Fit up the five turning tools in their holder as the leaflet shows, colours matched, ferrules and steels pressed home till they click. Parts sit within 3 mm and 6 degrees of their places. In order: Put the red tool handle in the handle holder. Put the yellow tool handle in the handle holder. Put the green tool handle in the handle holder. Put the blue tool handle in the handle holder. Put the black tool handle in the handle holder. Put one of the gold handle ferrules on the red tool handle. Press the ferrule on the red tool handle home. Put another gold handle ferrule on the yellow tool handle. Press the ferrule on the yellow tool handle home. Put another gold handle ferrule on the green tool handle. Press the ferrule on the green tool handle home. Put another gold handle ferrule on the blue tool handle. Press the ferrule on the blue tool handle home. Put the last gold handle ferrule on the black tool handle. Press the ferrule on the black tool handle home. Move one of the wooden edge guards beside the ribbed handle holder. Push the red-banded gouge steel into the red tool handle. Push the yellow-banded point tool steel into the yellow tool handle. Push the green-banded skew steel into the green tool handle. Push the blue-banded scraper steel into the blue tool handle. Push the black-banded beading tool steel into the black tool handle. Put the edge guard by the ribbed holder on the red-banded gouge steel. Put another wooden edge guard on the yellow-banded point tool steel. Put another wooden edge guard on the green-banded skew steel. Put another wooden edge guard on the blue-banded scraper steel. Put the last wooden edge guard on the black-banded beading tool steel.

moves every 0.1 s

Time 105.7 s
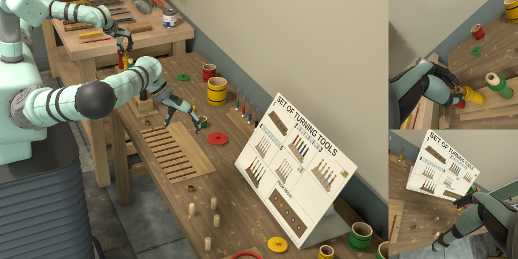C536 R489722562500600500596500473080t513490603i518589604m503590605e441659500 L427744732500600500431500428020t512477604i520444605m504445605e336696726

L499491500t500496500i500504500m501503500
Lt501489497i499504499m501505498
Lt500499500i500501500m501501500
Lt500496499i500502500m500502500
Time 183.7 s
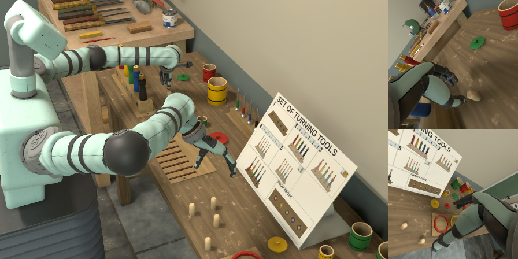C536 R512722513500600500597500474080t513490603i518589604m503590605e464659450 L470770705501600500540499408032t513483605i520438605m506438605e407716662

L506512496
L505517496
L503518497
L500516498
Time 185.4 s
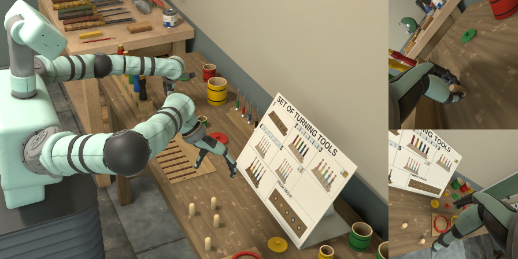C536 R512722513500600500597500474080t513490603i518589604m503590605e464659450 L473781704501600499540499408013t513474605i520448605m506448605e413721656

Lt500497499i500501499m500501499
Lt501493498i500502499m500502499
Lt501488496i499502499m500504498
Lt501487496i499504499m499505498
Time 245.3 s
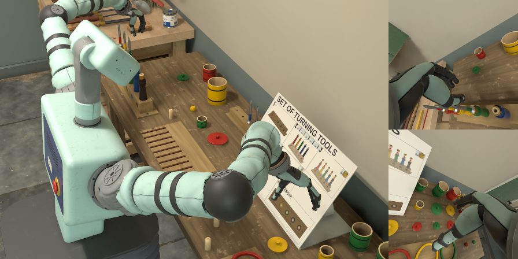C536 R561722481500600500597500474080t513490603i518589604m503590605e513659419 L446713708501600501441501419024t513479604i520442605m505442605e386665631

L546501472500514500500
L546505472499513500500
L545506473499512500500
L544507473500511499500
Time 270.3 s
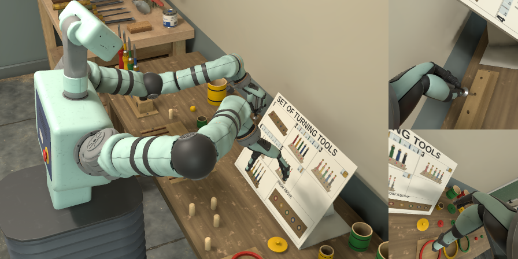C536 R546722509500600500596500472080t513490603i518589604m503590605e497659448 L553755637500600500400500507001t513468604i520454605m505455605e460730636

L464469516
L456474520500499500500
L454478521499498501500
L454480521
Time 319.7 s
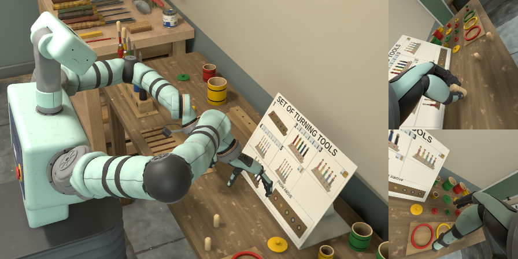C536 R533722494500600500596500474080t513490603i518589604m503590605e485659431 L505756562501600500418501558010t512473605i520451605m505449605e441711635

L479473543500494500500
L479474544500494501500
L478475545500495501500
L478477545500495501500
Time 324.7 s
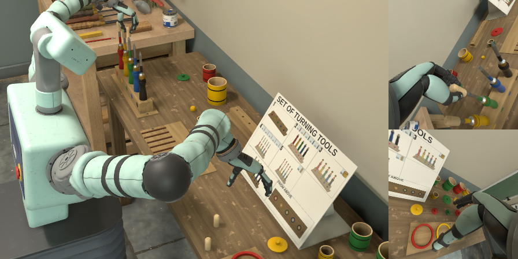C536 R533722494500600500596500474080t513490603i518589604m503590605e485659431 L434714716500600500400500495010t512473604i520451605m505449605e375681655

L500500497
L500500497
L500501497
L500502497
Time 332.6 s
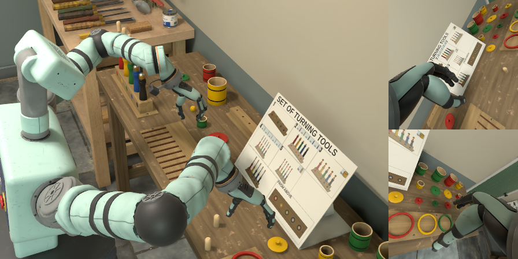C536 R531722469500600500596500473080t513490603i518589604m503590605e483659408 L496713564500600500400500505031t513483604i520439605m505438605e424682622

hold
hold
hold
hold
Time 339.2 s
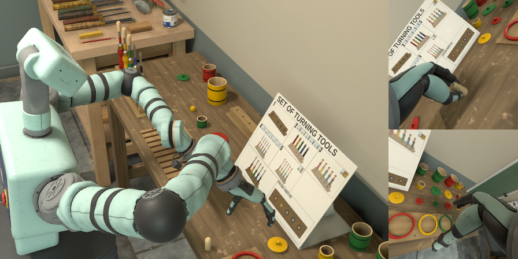C536 R532722469500600500596500473080t513490603i518589604m503590605e483659407 L507756544501600499401501484010t512472604i520447605m506450605e445705605

L481470541501490501500
L481471542501490501500
L481471543500491501500
L481472543500491501500
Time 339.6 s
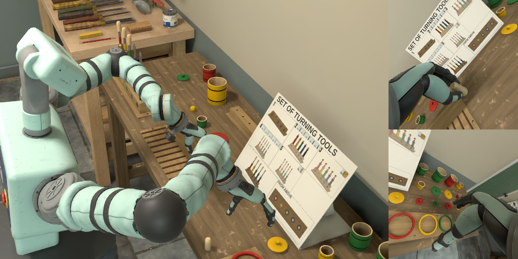C536 R532722469500600500596500473080t513490603i518589604m503590605e483659407 L499744563501600499405500470010t512472604i520447605m506450605e433695617

L480473543500490501500
L480473544501490500500
L480474544501491500500
L480475544500491501500
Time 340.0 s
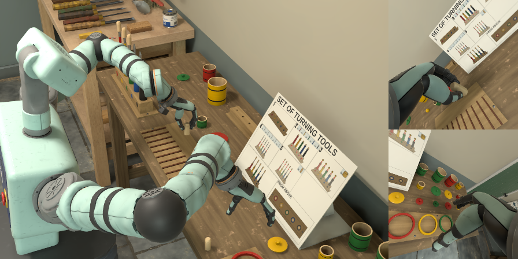C536 R531722469500600500596500473080t513490603i518589604m503590605e483659407 L491733582501600500410501457010t512472604i520447605m506450605e418686626

L480476545500490501500
L481476545500490501500
L480476545501491501500
L480477545501491500500
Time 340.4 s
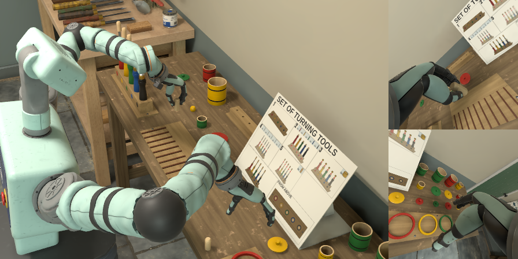C536 R531722469500600500596500473080t513490603i518589604m503590605e483659407 L483723602500600500417500444010t512472604i520447605m506450605e400680631

L480478544500491500500
L480478544500491500500
L480478545501490500500
L479480545501490501500
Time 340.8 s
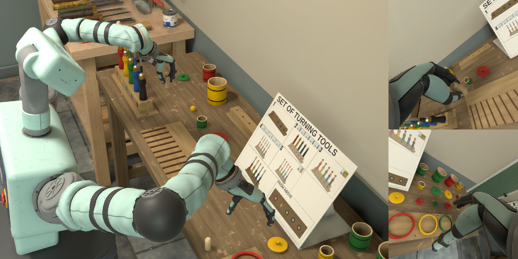C536 R531722469500600500596500473080t513490603i518589604m503590605e483659407 L474713622501600499426500433010t512472604i520447605m506450605e386676631

L479481545500491501500
L480481545501490500500t502491498i500505499m499505498
L480482545501490500500
L479483545501490500500
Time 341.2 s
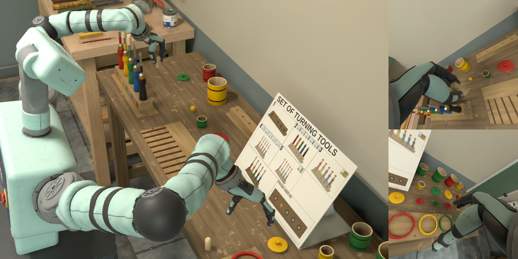C536 R531722469500600500596500473080t513490603i518589604m503590605e483659407 L466705642500600499436500423010t513472604i520447605m505451605e377674630

L479484546501490500500
L479485546501490500500
L479486546501490500500
L479488546501489500500
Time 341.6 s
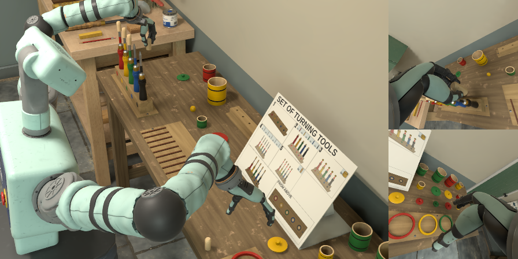C536 R531722469500600500596500473080t513490603i518589604m503590605e483659407 L457699663500600499449500414010t513472604i521447605m505451605e373674629

L479491547501489500500
L479494547501489500500
L479498547501488500500
L480504546501487500500
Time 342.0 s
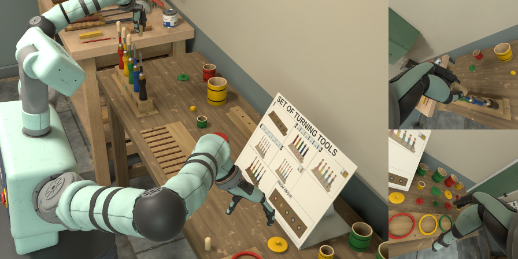C536 R531722469500600500596500473080t513490603i518589604m503590605e483659407 L447697685501600499465499407010t513472604i521447605m505451605e376675630

L482516541501486500500
L485525533502487501500
L491525520502491501500
L496522508501494500500
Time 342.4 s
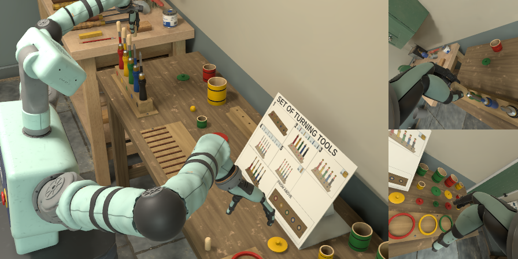C536 R531722469500600500596500473080t513490603i518589604m503590605e483659407 L441707700500600499482499402010t513472604i521447605m505451605e379678631

L499512501
L500502498501499500500t500491497i499506498m500503499
hold
hold
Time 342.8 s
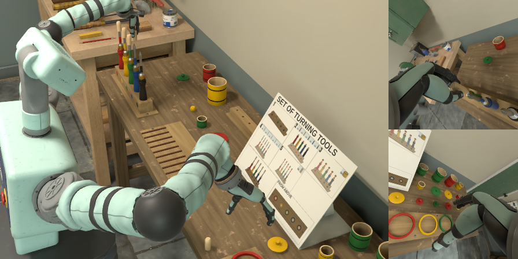C536 R531722469500600500596500473080t513490603i518589604m503590605e483659407 L441710700500600500485500401010t513472604i521447605m505451605e379679631

hold
hold
hold
L500498497
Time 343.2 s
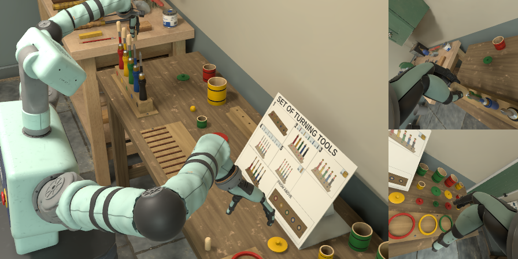C536 R531722469500600500596500473080t513490603i518589604m503590605e483659407 L441710700500600500485500401010t513472604i521447605m505451605e379679631

hold
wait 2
L499499499
L498501499
L497502498
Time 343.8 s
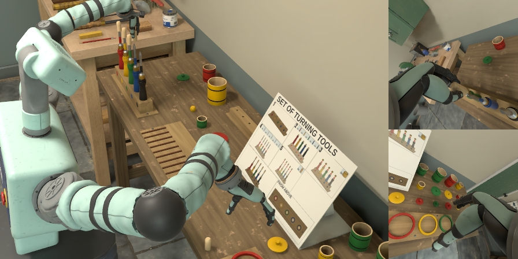C536 R531722469500600500596500473080t513490603i518589604m503590605e483659407 L441711700500600500485500401010t513472604i521447605m505451605e379679631

L497502498
L498502498
L498503498
L498503499
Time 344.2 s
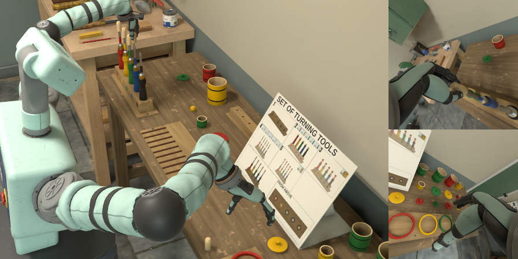C536 R531722469500600500596500473080t513490603i518589604m503590605e483659407 L440713700500600500484500401010t512472604i521447605m505451605e378679631

L499502499
L499501499
L499502499
L499502499
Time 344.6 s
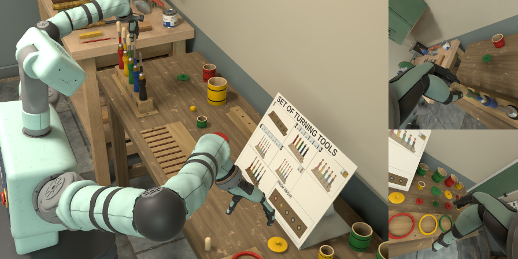C536 R531722469500600500596500473080t513490603i518589604m503590605e483659407 L440715700500600500484500401010t512472604i521447605m505451605e377679631

L499503498
L499502498
L499500499
hold
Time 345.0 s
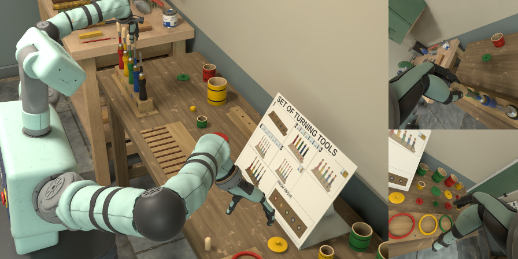C536 R531722469500600500596500473080t513490603i518589604m503590605e483659407 L440716700500600500485500401010t512472604i521447605m505451605e377680631

hold
L500502498t502491497i498507498e501498499
L500507498
L499508498
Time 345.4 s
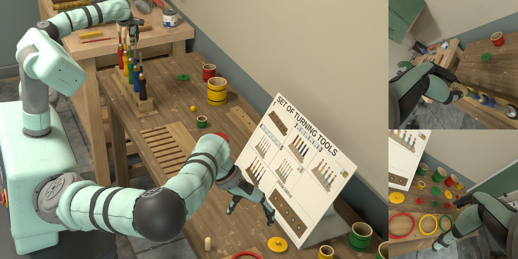C536 R531722469500600500596500473080t513490603i518589604m503590605e483659407 L440719700500600500485500401010t513472604i520447605m505451605e377679631

L499509498
L499507499
L499504499t501493498i499505498m500502499
Lt500498500i500502500m500501500
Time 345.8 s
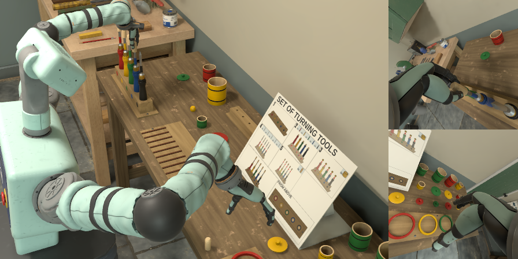C536 R531722469500600500596500473080t513490603i518589604m503590605e483659407 L440722700500600500485500401010t513472604i520447605m505451605e376680631

Lt500501500i500499500m500499500
Lt500501500i500498500m500498500
Lt500502500i500498500m500498500
Lt500502500i500497500m500497500
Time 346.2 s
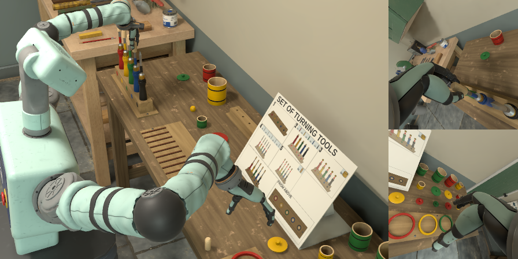C536 R531722469500600500596500473080t513490603i518589604m503590605e483659407 L440722700500600500485500401014t513474605i520445605m505449605e376680631

Lt500505500i500495500m500493500
Lt500508500i500492500m500490500
Li500495500
Lt500505500
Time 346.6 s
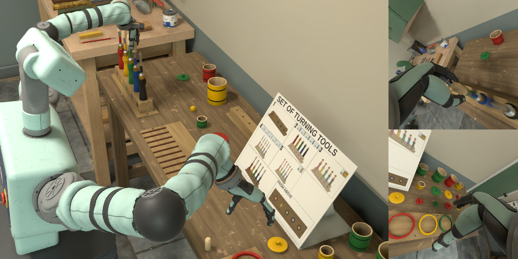C536 R531722469500600500596500473080t513490603i518589604m503590605e483659407 L440722700500600500485500401029t513481605i520438605m505440605e376680631

hold
hold
L500496499
L500488498
L500479497500501500500
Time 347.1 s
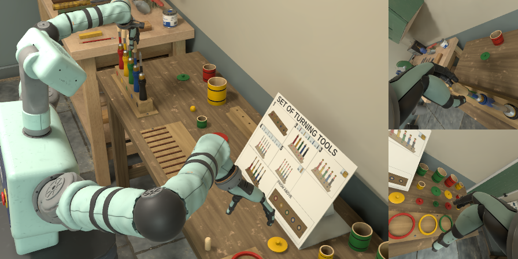C536 R531722469500600500596500473080t513490603i518589604m503590605e483659407 L440720700500600500484500401031t513482605i520438605m505439605e377680631

L500480494500505500500
L502486489500509500500
L507494477500513500500
L511501465500516500500
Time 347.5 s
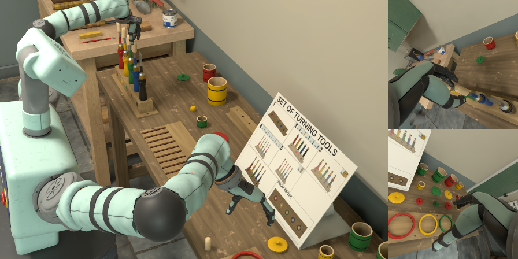C536 R531722469500600500596500473080t513490603i518589604m503590605e483659407 L442715694500600500472500404031t513483605i520438605m505439605e373678630

L514505456500517500500
L515507452500517500500
L516508451499517499500
L516509451499516500500
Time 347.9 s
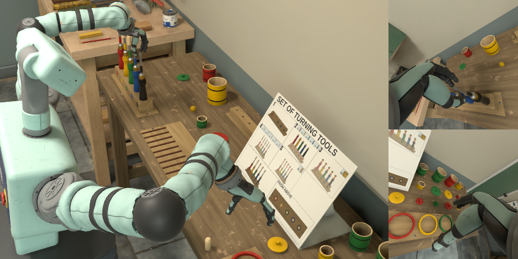C536 R531722469500600500596500473080t513490603i518589604m503590605e483659407 L449718675500600501448501415031t513483605i520438605m505439605e366675628

L516509451499515500500
L516510451498514500500
L516510450499514500500
L516510451499514500500
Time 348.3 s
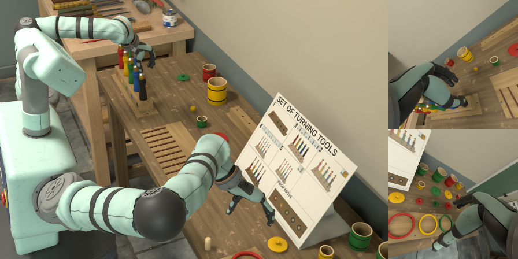C536 R531722469500600500596500473080t513490603i518589604m503590605e483659407 L456723653500600501431501428031t513483605i520438605m505439605e365675627

L516510451499514500500
L516510451499514500500
L516510451499514499500
L516510451499513499500
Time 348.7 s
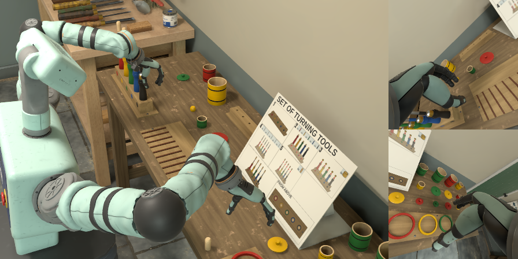C536 R531722469500600500596500473080t513490603i518589604m503590605e483659407 L462727635500600501418500442031t513483605i520438605m505439605e370677629

L516511452499513500500e523506506
L516511452499513500500
L516510452499513500500
L515510452499513500500
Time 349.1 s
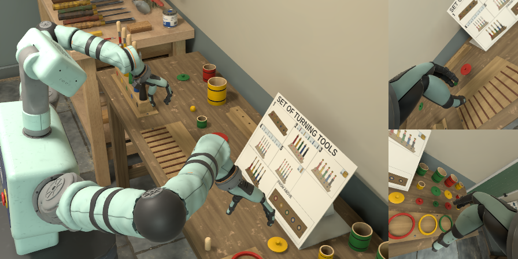C536 R531722469500600500596500473080t513490603i518589604m503590605e483659407 L471734611500600500408500462031t513483605i520438605m505439605e381680632

L515511452500513500500
L515511453500513500500
L516511453499513499500
L515511452499513499500
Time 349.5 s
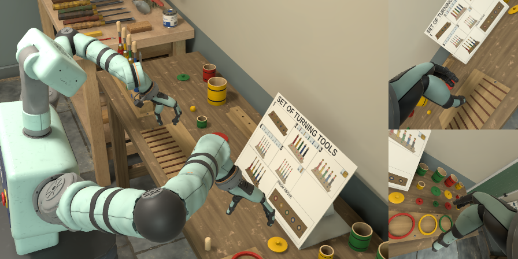C536 R531722469500600500596500473080t513490603i518589604m503590605e483659407 L478739590500600500402500481031t513483605i520438605m505439605e397687632

L515511452500513500500
L515511452500513500500
L515511452499513500500
L515512453499513499500
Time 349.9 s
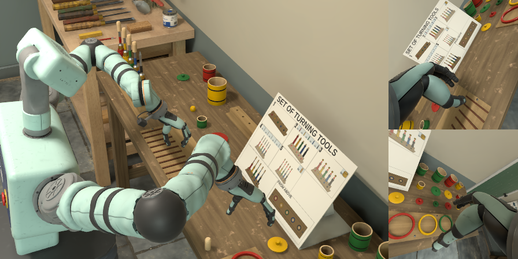C536 R532722469500600500596500473080t513490603i518589604m503590605e483659407 L485745568499600500400499501031t513483605i520438605m505439605e416694628

L515512454500513499500e539515480
L515512453500513500500e538514478
L515512453499514500500e535516475
L515513454499514499500
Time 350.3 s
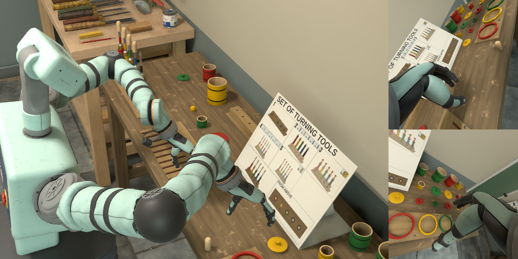C536 R532722469500600500596500473080t513490603i518589604m503590605e483659407 L492751547499600500402499521031t513483605i520438605m505439605e433701617

L515513454499514499500
L515513454499514499500
L516513455500514499500
L515514455500515499500
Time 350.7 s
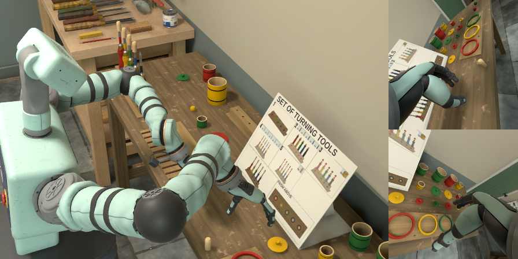C536 R532722469500600500596500473080t513490603i518589604m503590605e483659407 L499757526499600501409499542031t513483605i520438605m505439605e446708603

L515515455499516499500
L515516456499516499500
L513516462499516499500
L510514469499516499500
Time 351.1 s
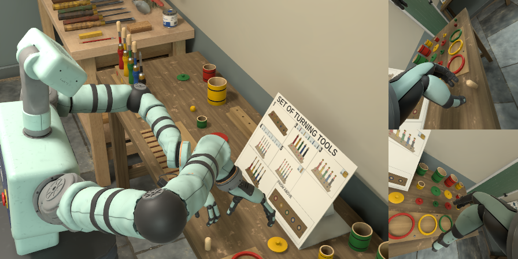C536 R532722468500600500596500473080t513490603i518589604m503590605e483659407 L506765507499600501422499563031t513483605i520438605m505439605e454714587

L506511480499513499500
L503507492499509499500
L501503499
hold
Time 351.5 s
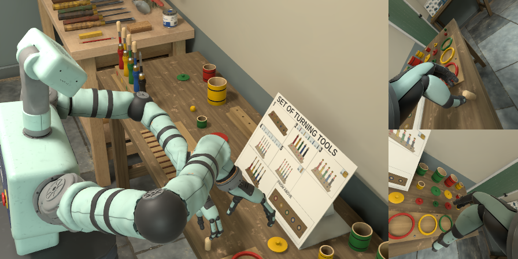C536 R532722469500600500596500473080t513490603i518589604m503590605e483659407 L508769501500600500432500573031t513483605i520438605m505439605e456716582

L499499501
hold
hold
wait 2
L497499502500501500500
